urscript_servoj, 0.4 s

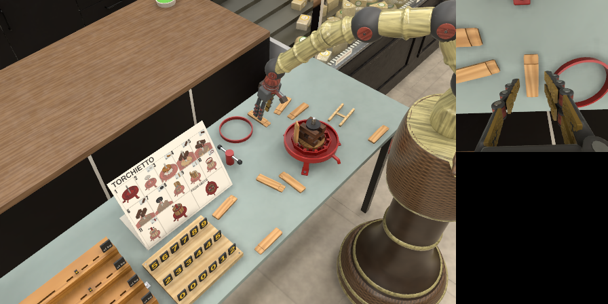R joints 2 35 61 41 -8 30 25, 754 -49 69, 21 -8 -97, 35 94 0, 48. Torso joints 418. Base. Camera 249 1228 1415, 31 -57 -76, -91 -42 -5
servoj([0.0410, 0.6096, 1.0711, 0.7095, -0.1430, 0.5300, 0.4316])
rq_move(162)
set_torso([0.418])
set_base([0.000, 0.000, 0.0000])

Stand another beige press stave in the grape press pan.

servoj([0.0437, 0.6841, 1.0623, 0.6801, -0.1405, 0.4950, 0.4371])
rq_move(214)
set_base([0.000, 0.000, 0.0001])
